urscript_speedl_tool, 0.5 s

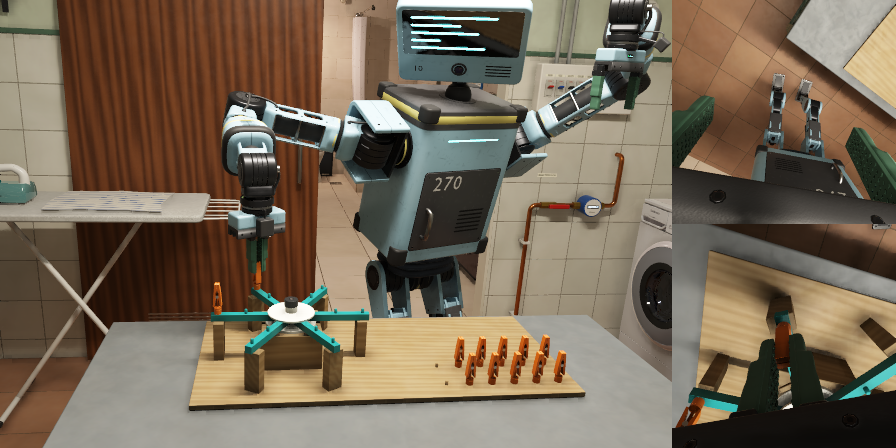R -152 428 1162, 0 100 1, 81 0 58, 11. L 639 72 1355, 0 100 0, -88 0 -48, 110. Base. Camera 1445, 1 27 96, 100 -4 0

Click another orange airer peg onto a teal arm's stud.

speedl(in_tool([0.000, 0.000, -0.004, 0.00, 0.00, 0.00]), a=5) # right
rq_move(255) # right
speedl(in_tool([0.000, 0.000, 0.000, 0.00, 0.00, 0.00]), a=5) # left
rq_move(0) # left
set_base([0.000, 0.000, 0.000])
